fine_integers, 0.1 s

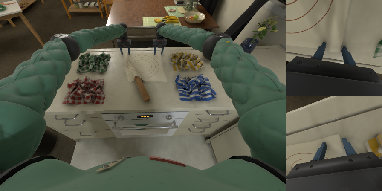R 1049 -138 926, 0 0 -100, -1 -100 0, 52. L 1045 158 926, 0 0 -100, -1 100 0, 52. Base. Head 0 55. Camera 135 0 1576, 57 0 -82, 0 -100 0
104877,-13800,92616,31379,-110,5,5212,104534,15771,92576,93,-31393,-66,5204,0,0,0,-16,9590

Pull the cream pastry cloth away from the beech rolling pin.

104399,-13887,93835,31387,-118,8,5204,104153,15758,93696,85,-31380,-175,5173,-6,-22,3,-18,9588
